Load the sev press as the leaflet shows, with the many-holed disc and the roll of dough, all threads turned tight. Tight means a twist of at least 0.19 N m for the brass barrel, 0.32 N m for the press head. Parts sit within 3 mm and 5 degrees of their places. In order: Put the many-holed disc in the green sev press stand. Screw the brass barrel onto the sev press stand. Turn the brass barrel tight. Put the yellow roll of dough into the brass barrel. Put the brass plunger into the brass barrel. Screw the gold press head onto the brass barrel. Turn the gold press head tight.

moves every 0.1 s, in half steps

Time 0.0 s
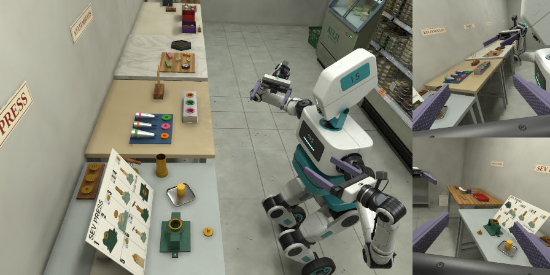C539 R577683538459515410409497541128e590733642 L612687447448514584586506551128e669749396

hold
R500498500 L500496500
R500490500e500488500 L500488500e500488500
R500478500e500478500 L500478500e498478501
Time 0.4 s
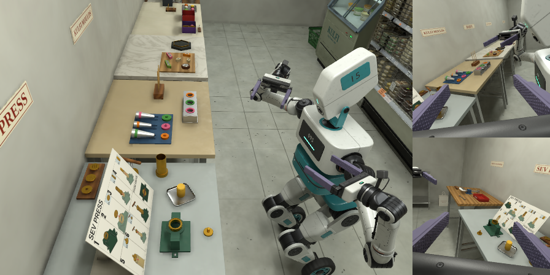C539 R577681538459515410409497541128e590732642 L611685447448514584586506551128e669747395

R500468500e500468500 L500470500e498470501
R500460500e499460498 L500460500e502460499
R500450500e496450498 L500450500e503450497
R500448500e497448500 L501450502e503448497
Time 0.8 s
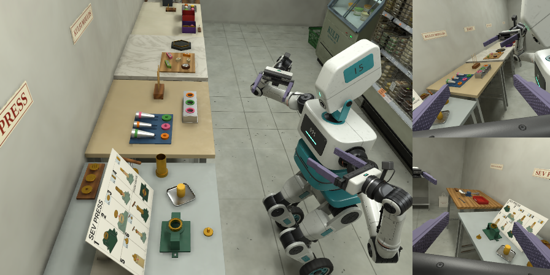C539 R577671538459515410409497541128e590723641 L612675447448514584586506551128e669738395

R500456500e500456500 L500456500e500456500
R500458500e500458500 L499458498e500458500
R500456500e500458500 L500458500e500458500
R500456500e500458500 L500458500e500458500
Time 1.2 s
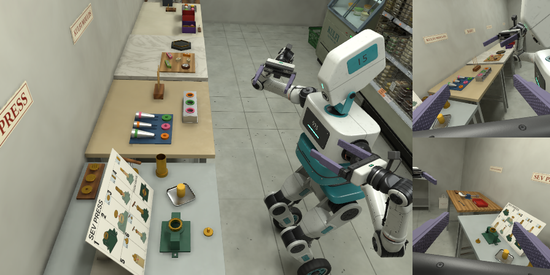C539 R577663538459515410409497541128e590713641 L612667447448515584586506551128e669728395

R500458500e500458500 L500458500e500458500
R500462500e501462502 L500462500e498462501
R500462500e501462502 L500460500e498462501
R500460500e500460500 L500460500e498460501
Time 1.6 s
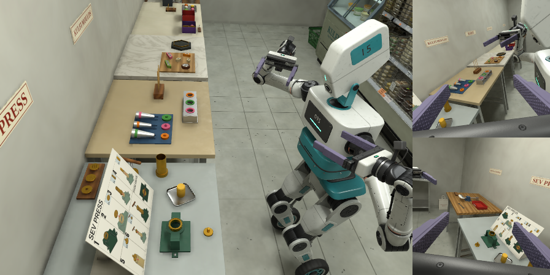C539 R577653538459515410409497541128e590703641 L612656447448514584586506551128e669719395

R500456500e500456500 L500456500e500456500
R500458500e500458500 L500458500e500458500
R500458500e500458500 L500458500e500460500
R500460500e500460500 L500460500e500460500
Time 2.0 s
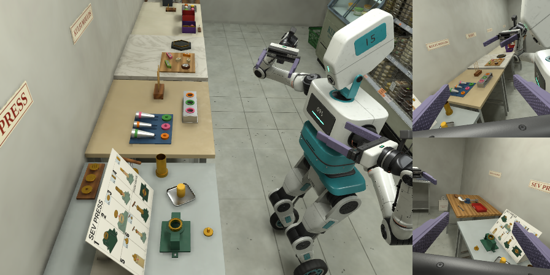C539 R577643538459515410409497541128e590694641 L612647447448514584586506551128e669710395

R500460500e500460500 L500460500e500460500
R500460500e500460500 L500462500e500462500
R500462500e500462500 L500464500e500464500
R500470500e503470500 L500470500e498470501
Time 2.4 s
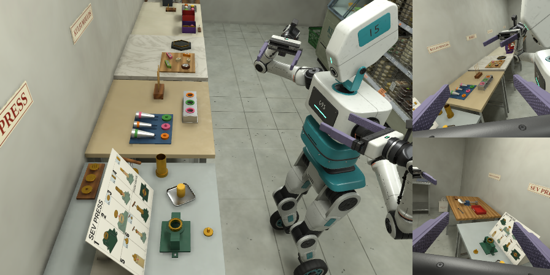C539 R577635538459515410409497541128e590685641 L612638447448514584586506551128e669701395

R500480500e505480503 L500478500e497480505
hold
R500498500 L500498500
hold
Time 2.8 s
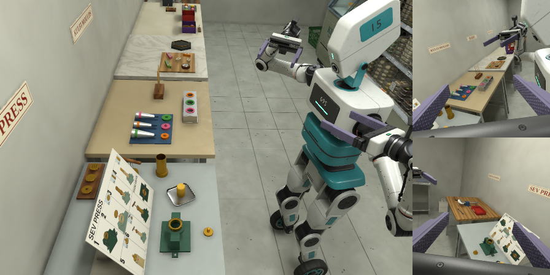C539 R577633538459515410409497541128e590683642 L612637447448514584586506551128e669699396

hold
hold
B502500502
B509500511
B521500524
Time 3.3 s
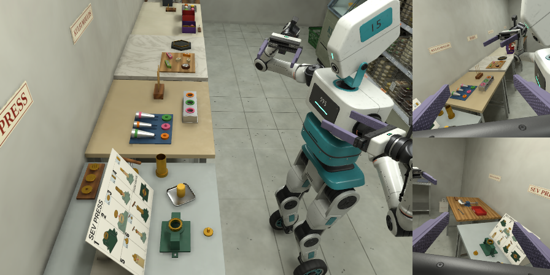C539 R576633536460515409408497540128e587682640 L612636446447514584585506552128e669698395

B534501538
R493502495 L495502497 B545502550
B553503560
B558504566
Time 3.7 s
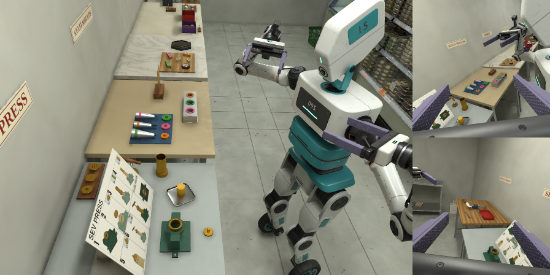C539 R558633517474515405403497526128e554682622 L607636433435514575576506564128e671698391

B561504570
B561504570
L502500499 B559504568
B554503562
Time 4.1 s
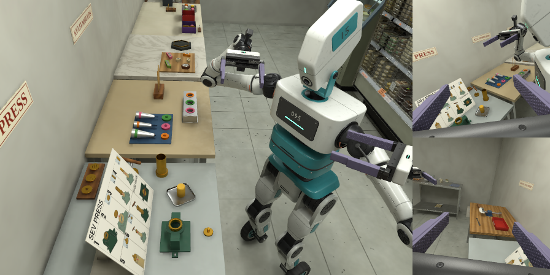C539 R537633484495515401400497504128e511682586 L603636412421514559561506579128e675698386

B547502554
B538502543
B527501531
L501500502 B514501517
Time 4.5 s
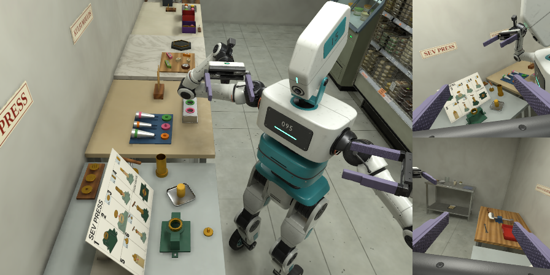C539 R528633461509515402401497490128e488682558 L603637399413514548549506587128e678698383

R502498506 L501498504
hold
hold
hold
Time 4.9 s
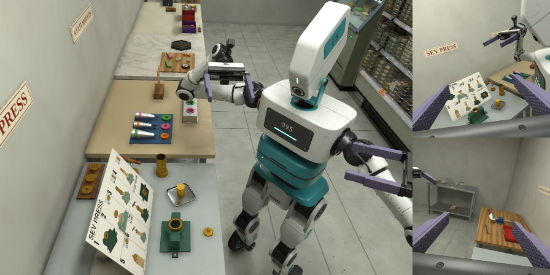C539 R528633460510515402401497490128e487682557 L604636399413514547548506587128e679698383

hold
L500500500
hold
hold
R492496519502504499460 L489512512499500498460
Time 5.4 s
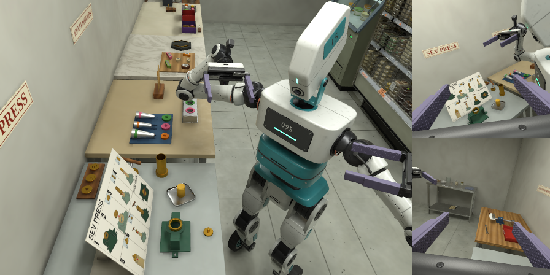C539 R528633460510515402401497490128e487682557 L604636399413514547548506587128e679698383

R482494538503508500460 L478528523499500498460
R462500549506512501460 L465540536499500496460
R442510552507514499500 L454550542498500494500
R421522551507516499460e516544520 L445560547497500493460
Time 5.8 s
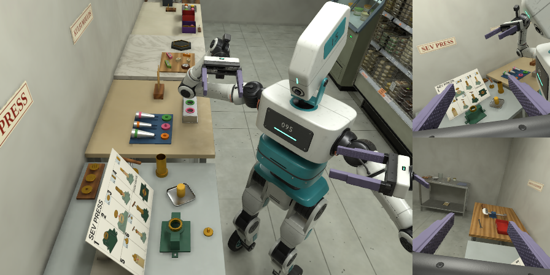C539 R520633470502518402400497498097e490684564 L596645406413518547548506587097e677704384

R408532546507520499470e514552504 L436566549497502493473
R402538538509520498500e512550496 L427568541498502491500
R397542532510520500500 L421566530497500490500
R398548526510522500500 L416562517495500491500
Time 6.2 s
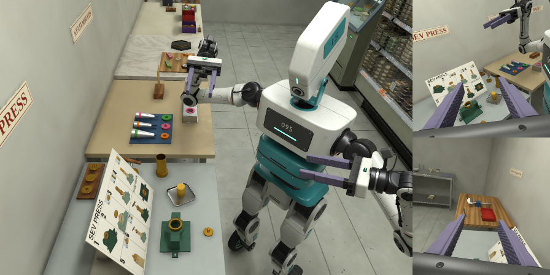C539 R499641479488524404401497512067e493696564 L580660415415525547550504587070e676708386

R399550525509522498500 L411558510497500493500
R400552522509522498500 L410560513497500493500
R398554520510522497500 L411560518497500493500e460490476
R401556518510522497500 L415560525498500494500
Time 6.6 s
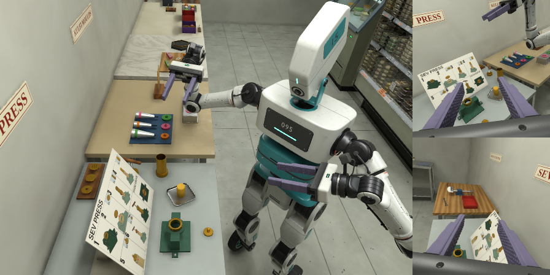C539 R477652484474530408404498527067e497705564 L560673419418531548551504586070e670704382

R403556517507522497500 L417560531498498494500
R404558515507520497500 L422562540496498495500
R404560515507520497500 L427564546496500495500
R406562514507522497500 L435564553498500494500
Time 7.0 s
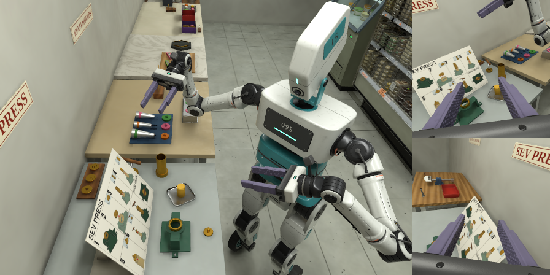C539 R455665487461537415409499541067e501710565 L543687428419535547552503586070e655709379

R410564513507522497500e510518497 L440564559498498494500
R412566512509522495500e508516494 L446566567498498494500
R411566510506520495500 L453568569498500494500
R414568511506520495500 L461568573498500494500
